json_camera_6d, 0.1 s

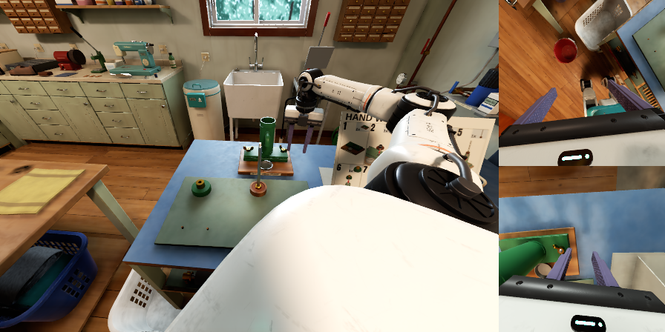R 193 -73 731, 0 76 65, 96 18 -21, 51. L -310 195 85, 0 76 65, 57 -53 62, 128. Base. Head -55 40. Camera 492, 0 -76 -65
{"right": {"position": [0.193, -0.073, 0.731], "rotation": [0.277, -0.625, 0.730, 0.961, 0.177, -0.213], "gripper": 0.051}, "left": {"position": [-0.310, 0.195, 0.085], "rotation": [-0.819, -0.370, 0.438, 0.573, -0.530, 0.625], "gripper": 0.128}, "base": [0.000, 0.000, 0.000], "head": [-0.957, 0.701]}

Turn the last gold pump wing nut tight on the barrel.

{"right": {"position": [0.178, -0.062, 0.718], "rotation": [0.274, -0.620, 0.736, 0.962, 0.174, -0.212], "gripper": 0.050}, "left": {"position": [-0.310, 0.195, 0.085], "rotation": [-0.819, -0.370, 0.438, 0.574, -0.530, 0.624], "gripper": 0.128}, "base": [0.000, 0.000, 0.000], "head": [-0.957, 0.701]}
